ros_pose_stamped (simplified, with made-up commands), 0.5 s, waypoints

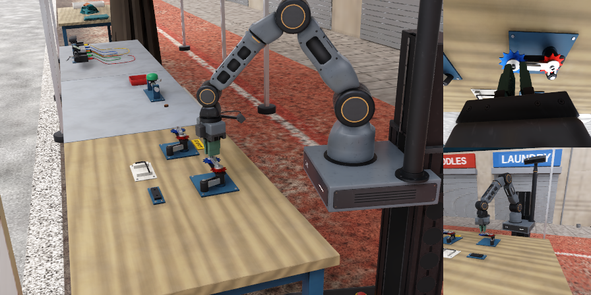R 476 -99 91, 0 0 -100, -42 91 0, 13. Base. Camera 547 1387 698, -6 -93 -37, -100 8 -4
pose: {position: {x: 0.4755, y: -0.0989, z: 0.0911}, orientation: {x: -0.217, y: 0.976, z: 0.000, w: 0.002}}
gripper: {position: 0.0127}
base: {forward: 0.0000, left: 0.0000, turn_left: 0.000}

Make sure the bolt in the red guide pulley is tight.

pose: {position: {x: 0.4670, y: -0.0592, z: 0.0948}, orientation: {x: -0.598, y: 0.801, z: -0.001, w: 0.002}}
